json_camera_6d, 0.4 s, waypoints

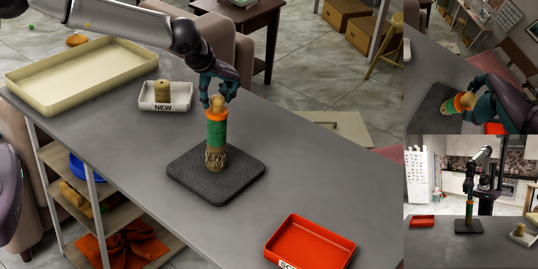R 37 -86 1190, -2 80 60, 81 -34 48, 46, tips 15 16 124, 24 77 125, 7 77 125, -10 41 62, -21 39 56. Base. Camera 889, 0 -80 -60
{"arm": {"position": [0.037, -0.086, 1.190], "rotation": [-0.590, -0.494, 0.639, 0.807, -0.337, 0.485], "gripper": 0.046, "thumb": [0.015, 0.016, 0.124], "index": [0.024, 0.077, 0.125], "middle": [0.007, 0.077, 0.125], "ring": [-0.010, 0.041, 0.062], "little": [-0.021, 0.039, 0.056]}, "base": [0.000, 0.000, 0.000]}

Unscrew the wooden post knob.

{"arm": {"position": [0.039, -0.088, 1.188], "rotation": [0.305, -0.572, 0.761, 0.952, 0.187, -0.241], "gripper": 0.045, "thumb": [0.015, 0.017, 0.124], "index": [0.024, 0.077, 0.125], "middle": [0.007, 0.077, 0.125], "ring": [-0.010, 0.041, 0.064], "little": [-0.021, 0.039, 0.060]}, "base": [0.000, 0.000, 0.000]}
